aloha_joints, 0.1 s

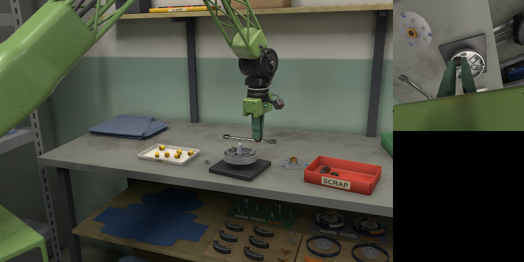R joints 4 48 94 0 38 -102, 919 -54 109, 0 0 -100, -99 -14 0, 13. Torso joints 725. Base. Camera -60 -734 511, 69 66 -30, 68 -73 -4
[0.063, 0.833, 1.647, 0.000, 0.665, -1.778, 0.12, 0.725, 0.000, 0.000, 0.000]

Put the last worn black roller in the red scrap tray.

[0.119, 0.860, 1.601, -0.005, 0.680, -1.831, 0.00, 0.725, 0.000, 0.000, 0.000]
